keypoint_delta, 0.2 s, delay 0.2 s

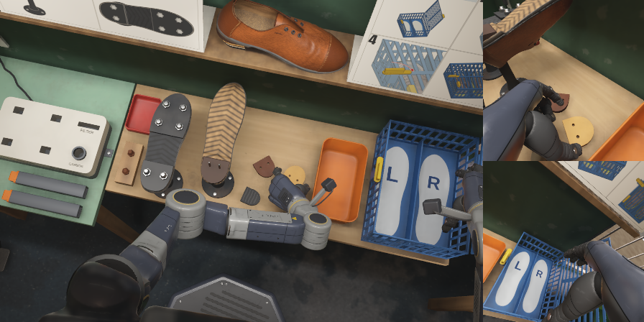R 426 998 212, 0 100 0, 38 0 93, 96, tips 15 -12 123, 21 106 124, 4 106 125, -13 107 122, -28 104 102. L 141 1341 343, 28 85 45, 84 1 -54, 46, tips 15 -5 125, 15 -89 126, 6 -43 75, -10 -40 66, -22 -39 59. Base. Camera 1407, 0 96 28, 100 0 0

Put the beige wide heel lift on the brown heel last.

R500500500500500500500500500 L506540511504501497497501502t500500500i500500500m500500500r500500500l500500500 B500500500
